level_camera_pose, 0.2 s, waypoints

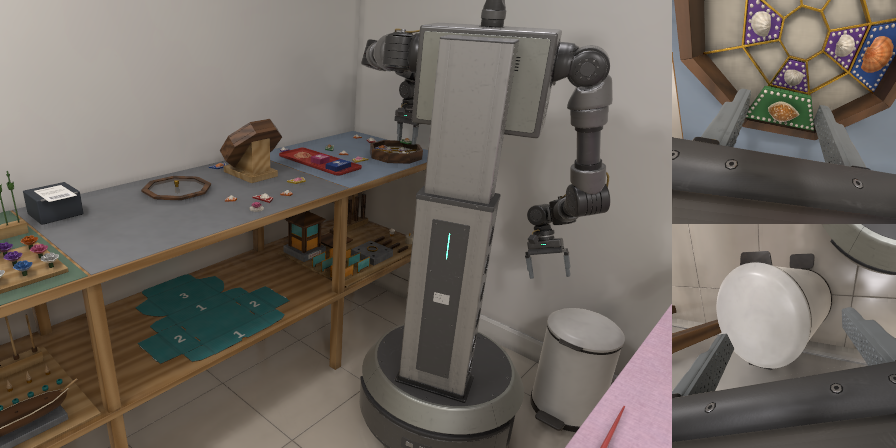R 768 889 1638, 16 90 -40, -82 35 46, 110. L 316 580 2220, 0 100 -1, -72 0 69, 65. Base. Camera 1423, 1 40 92, 100 -3 0
R692722659516590460418535546110 L579645805500600499428500569065 B500500500

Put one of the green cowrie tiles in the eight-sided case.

L580645807500600500428500569063
